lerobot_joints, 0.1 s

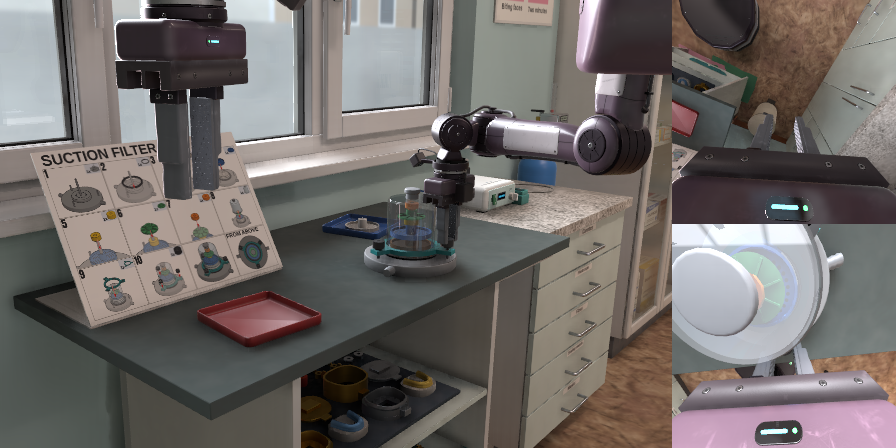R joints -1 -5 40 95 -69 -94 -128, 368 -356 73, -1 0 -100, -38 -92 1, 23. L joints -14 112 1 100 -71 18 106, 401 496 334, 0 0 -100, 0 100 0, 30. Torso joints 870. Base. Camera 97 959 438, 35 -90 -25, -93 -36 1
{"right_j1.pos": -0.8, "right_j2.pos": -5.1, "right_j3.pos": 39.5, "right_j4.pos": 95.2, "right_j5.pos": -68.8, "right_j6.pos": -93.9, "right_j7.pos": -128.3, "right_grip.pos": 21, "left_j1.pos": -14.5, "left_j2.pos": 112.0, "left_j3.pos": 0.7, "left_j4.pos": 100.4, "left_j5.pos": -71.4, "left_j6.pos": 18.2, "left_j7.pos": 106.3, "left_grip.pos": 28, "t1.pos": 870.4, "forward.pos": 0.0, "left.pos": 0.0, "turn_left.pos": 0.0}

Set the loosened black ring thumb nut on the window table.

{"right_j1.pos": 0.8, "right_j2.pos": -5.7, "right_j3.pos": 41.7, "right_j4.pos": 94.2, "right_j5.pos": -73.9, "right_j6.pos": -94.8, "right_j7.pos": -145.3, "right_grip.pos": 11, "left_j1.pos": -14.7, "left_j2.pos": 112.1, "left_j3.pos": 0.8, "left_j4.pos": 100.4, "left_j5.pos": -71.4, "left_j6.pos": 18.3, "left_j7.pos": 106.3, "left_grip.pos": 28, "t1.pos": 870.1, "forward.pos": -0.1, "left.pos": -0.2, "turn_left.pos": 0.0}
